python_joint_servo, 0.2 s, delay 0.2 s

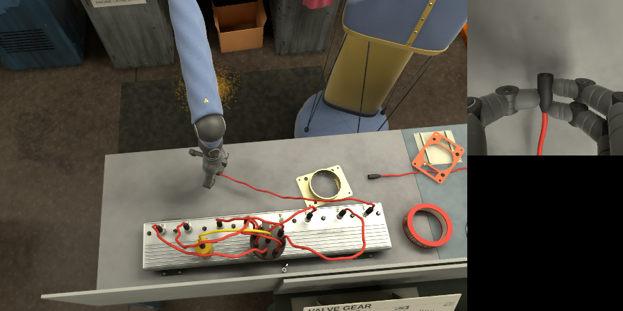R joints 98 52 -121 92 -65 3 -50, 790 -459 43, 1 -1 -100, -100 2 -1, 8, tips 0 -17 157, 15 15 160, -15 13 159. Torso joints 764. Base. Camera 1238 -182 1350, -38 -17 -91, -34 94 -3
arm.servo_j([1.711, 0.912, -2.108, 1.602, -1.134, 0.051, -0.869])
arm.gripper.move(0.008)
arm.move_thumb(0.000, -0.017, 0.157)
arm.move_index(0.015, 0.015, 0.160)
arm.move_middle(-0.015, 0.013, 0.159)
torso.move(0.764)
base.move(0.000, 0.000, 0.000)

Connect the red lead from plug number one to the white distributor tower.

arm.servo_j([1.701, 1.047, -2.037, 1.790, -0.996, -0.149, -0.630])
arm.gripper.move(0.000)
arm.move_thumb(0.000, 0.004, 0.143)
arm.move_index(0.015, -0.004, 0.149)
arm.move_middle(-0.015, -0.005, 0.149)
